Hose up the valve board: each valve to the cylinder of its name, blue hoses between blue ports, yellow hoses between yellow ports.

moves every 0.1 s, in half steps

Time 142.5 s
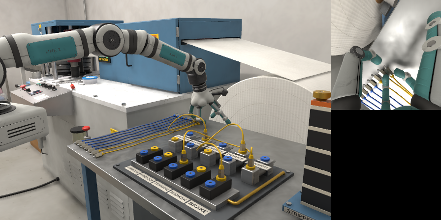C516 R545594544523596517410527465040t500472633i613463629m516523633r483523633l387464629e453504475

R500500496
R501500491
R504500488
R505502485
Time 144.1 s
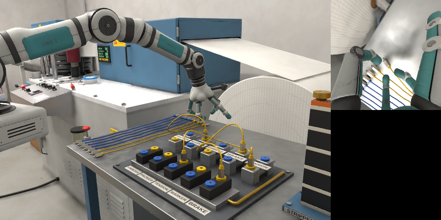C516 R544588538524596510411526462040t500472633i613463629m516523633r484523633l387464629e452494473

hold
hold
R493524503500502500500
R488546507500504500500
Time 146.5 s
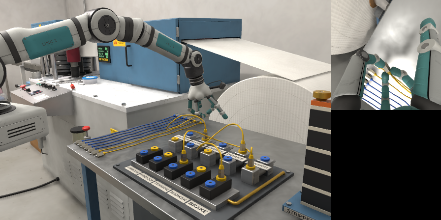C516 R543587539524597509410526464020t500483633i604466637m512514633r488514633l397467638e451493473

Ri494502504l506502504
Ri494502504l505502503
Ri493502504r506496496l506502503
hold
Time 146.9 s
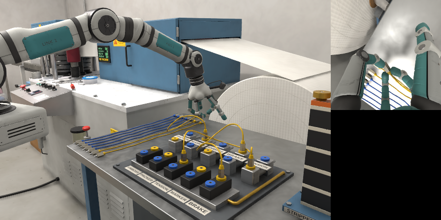C516 R543587539524597509410526464020t500483633i597469642m512514633r488514633l404469642e451493473

Rl505502503
Ri496501502m494496496l505502502
hold
hold
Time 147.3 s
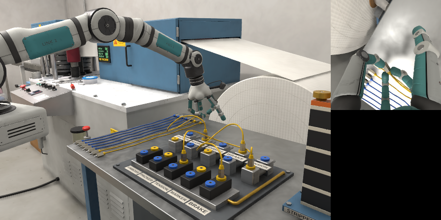C516 R543587539524597509410526464020t500483633i591470644m512514633r488514633l411471645e451493473

hold
Ri498501501
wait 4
R496474486500508500500
R493448473500516500500t500506496m493496496
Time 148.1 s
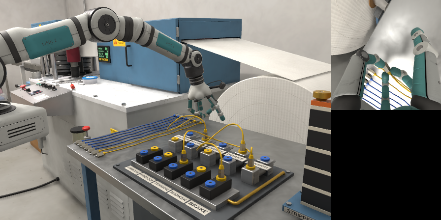C516 R542585538524597509409526467020t500483633i589471645m512514633r488514633l411471645e451491473

R492422460502526499500
R490408450500538500500r507496496
R488398440500550500500
R486400434498556501500
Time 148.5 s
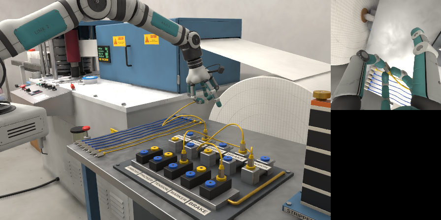C516 R541566527526596503404527493020t500483633i589471645m512514634r488514633l411471645e446475467

R484406424499562503500
R484416414499568503500
R483428403498570501500
R481438397498570501500
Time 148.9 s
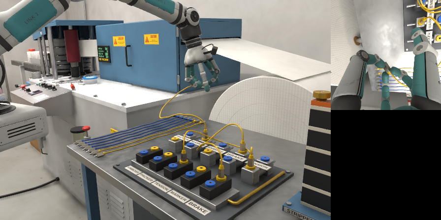C516 R537548508524597490412526541020t500484633i589471645m512515634r488514634l411471645e440462459

R480452389498568501500
R478466386499568503500
R479478381499564503500
R480488380498560501500
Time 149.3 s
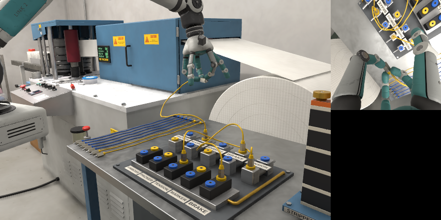C516 R533540483515597480443525578020t500484633i589471645m512515634r488514634l411471645e436453449

R480496378498554501500
R478498379500546500500
R478498379500532500500
R478500379501518502500
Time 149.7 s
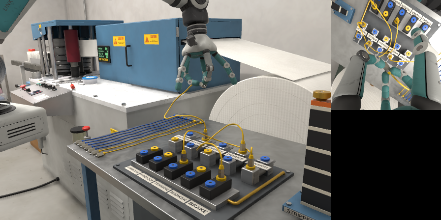C516 R528539456507597476473525593020t500484633i589471645m512515634r488514634l411471645e432447439

R478506379513506505500
R478512379527502508500
R479520387547500513500t500505496m492495494r507496495
R484530398565500516500
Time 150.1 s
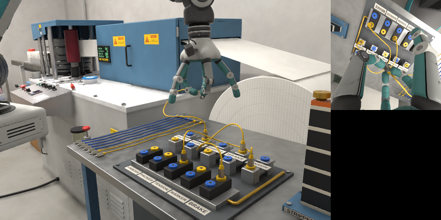C516 R523543431500600497475503597020t500484632i589471645m512515634r488514634l411471645e429443425

R486546410572500518500
R491558426570500516500
R493568451557500513500
R496568474545500509500
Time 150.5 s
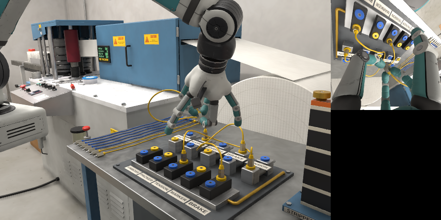C516 R521555416488588546479452585020t500483633i589471645m512514634r488514633l411471645e441452408

R496556491526500506500
R497540499512500504500
R496520502
hold
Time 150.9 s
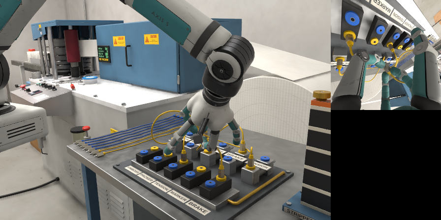C516 R521564415485580558480440578020t500483633i589471645m512514634r488514633l411471645e447460403

R498498501
hold
hold
hold
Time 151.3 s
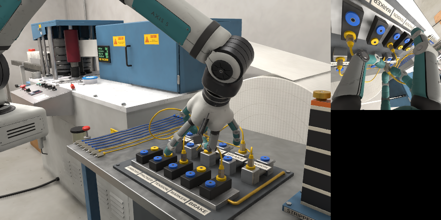C516 R521564415485580558480440578020t500483633i589471645m512514634r488514633l411471645e447460403

hold
R497498503
hold
R498498501m492496494r508496495
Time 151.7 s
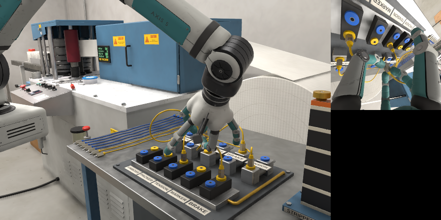C516 R521564415485580558480441578020t500483633i589471645m512514634r488514633l411471645e447460403

hold
hold
hold
hold
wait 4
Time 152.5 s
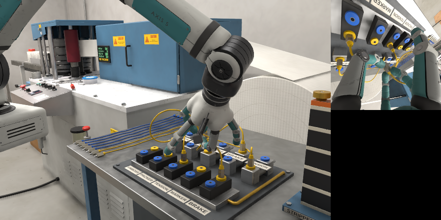C516 R521564415485580558480441578020t500483633i589471645m512515633r488514633l411471645e447460403

R498516501503500501500
R497536499504500500500
R497552499t500504497m492496495r508497495
R498556501
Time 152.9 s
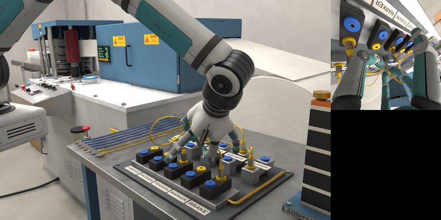C516 R521572415485579559481439577020t500483633i589471645m512515633r488514633l411471645e450463402

R498548501500500500500
R499534498t500505496m495495496r505495496
R499522498
R497514499
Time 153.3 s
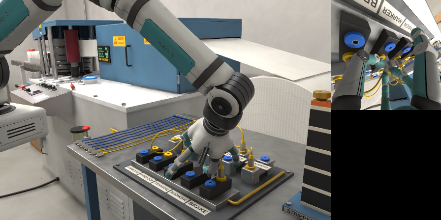C516 R521580415485579559481439577020t500483633i589471645m512514633r488514633l411471645e453468401

R497508499
R499504498
R498504496
R498504496
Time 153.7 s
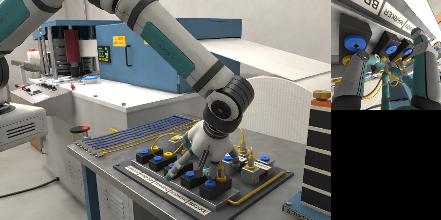C516 R521581415485579559480439577020t500484632i589471645m512515634r488515633l411471645e454469400

R500504494
R500504494
R500504494
R499504492
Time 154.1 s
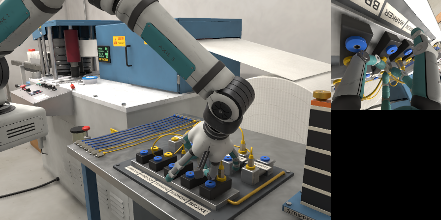C516 R521582414485579560481439576021t500485631i589471645m512516634r488516634l411471645e454469400

hold
R501502491
R501502491497500499500t500501500
R499502492496500500500
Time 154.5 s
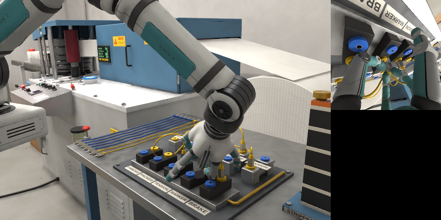C516 R521581413485579559480439577019t500488629i589471645m512517635r488517634l411471645e454469400

hold
hold
R500498500500500500500m494492494
R500498500
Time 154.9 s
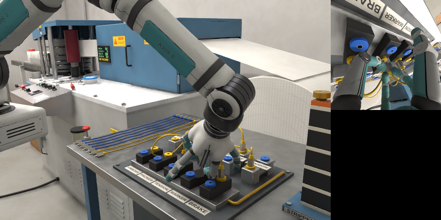C516 R521581413485580559480440577017t500489629i589471645m513516634r488514633l411471645e454469400

Rm493493495
hold
hold
hold
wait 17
